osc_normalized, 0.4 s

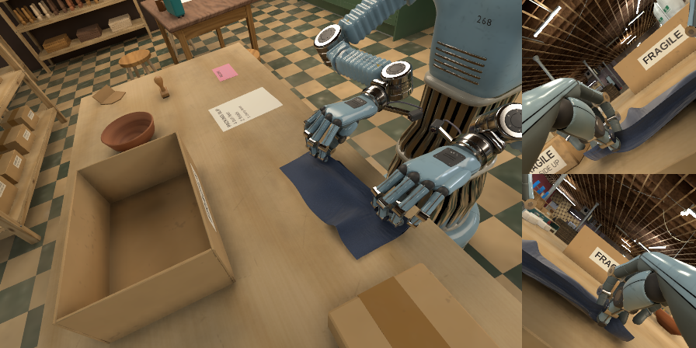R 586 90 25, 47 5 -88, 88 10 47, 0, tips 17 76 126, 26 90 127, 7 90 127, -11 90 122, -28 93 106. L 567 288 27, 47 5 -88, -88 -9 -47, 0, tips 16 -78 127, 26 -92 128, 7 -93 127, -11 -90 122, -28 -93 106. Camera 828 496 481, -14 -68 -72, -91 38 -18

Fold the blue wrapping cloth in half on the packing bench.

[0.000, 0.002, 0.002, 0.000, 0.000, 0.000, 0.91, -0.009, -0.080, 0.025, 0.012, 0.097, 0.015, 0.003, 0.083, 0.010, 0.000, 0.067, 0.006, -0.007, 0.077, 0.007, 0.000, -0.001, 0.002, -0.003, -0.004, 0.005, 1.00, 0.000, 0.091, 0.024, 0.013, -0.094, 0.011, 0.005, -0.089, 0.013, -0.003, -0.067, 0.006, -0.007, -0.071, 0.013]
